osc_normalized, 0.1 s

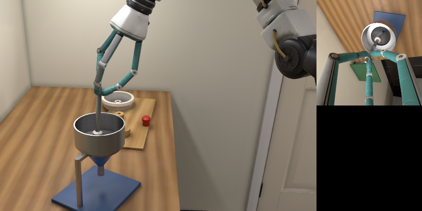R 519 -402 293, 38 -16 -91, -7 98 -21, 8, tips 0 -10 199, 8 5 199, -9 6 200. Base. Camera 849 322 617, -51 -75 -41, -84 55 5

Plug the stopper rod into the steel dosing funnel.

[0.001, -0.004, -0.043, 0.014, 0.023, 0.000, 1.00, 0.000, 0.000, 0.000, 0.000, 0.000, 0.000, 0.000, 0.000, 0.000, 0.000, 0.000, 0.000]
